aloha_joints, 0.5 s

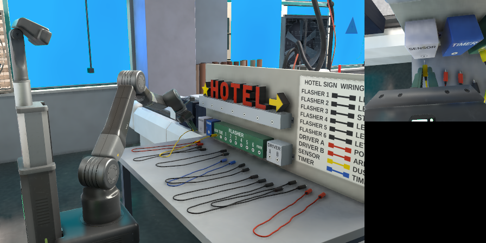R joints -44 50 56 -30 52 58, 690 400 930, 57 0 -82, -1 -100 0, 12. Torso joints 337. Base. Camera -210 -1261 1383, 44 87 -21, 89 -45 -2
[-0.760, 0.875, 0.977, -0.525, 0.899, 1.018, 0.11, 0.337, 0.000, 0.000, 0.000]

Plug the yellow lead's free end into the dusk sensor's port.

[-0.734, 0.926, 0.885, -0.511, 0.919, 0.971, 0.00, 0.337, 0.000, 0.000, 0.000]
